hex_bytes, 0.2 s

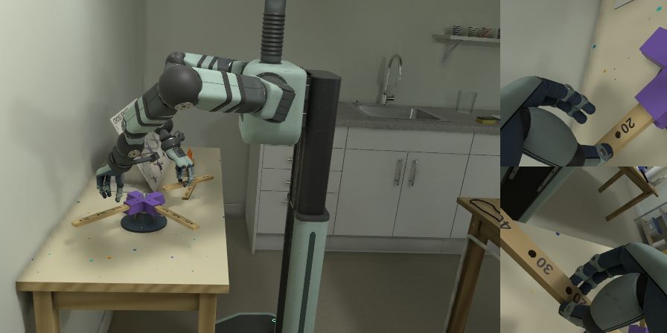R -181 526 1388, 0 100 1, 77 1 -64, 16, tips 13 24 104, 20 53 105, 5 53 105, -9 36 47. L -355 502 1177, 0 100 -1, 80 0 -60, 34, tips 12 -16 104, 20 -63 106, 5 -63 105, -8 -34 56. Base. Camera 620, 2 31 95, 100 -7 0

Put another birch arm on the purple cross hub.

7AE8038337D68417E9FC1800800800800800800800800800800800800800800800800800800902800800800800800800800800800800800800800800800
